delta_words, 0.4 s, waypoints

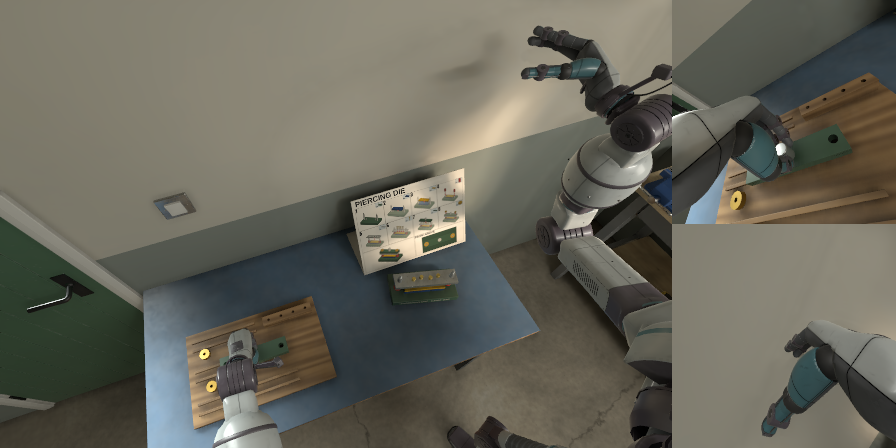R 412 416 702, -91 0 41, 41 -6 91, 119, tips 21 -14 152, 30 130 154, 6 130 155. L -291 1092 248, 1 100 -1, 47 -1 -88, 14, tips 22 -41 153, 34 -76 154, 8 -74 155. Base. Camera 1156, -2 83 55, 100 3 0

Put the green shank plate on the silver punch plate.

R right 2 near 1 ccw 1t500500500i500500500m500500500 L right 1 up 42 away 1 tipaway 0 close 13t503467487i497517494m499516492 B500500500
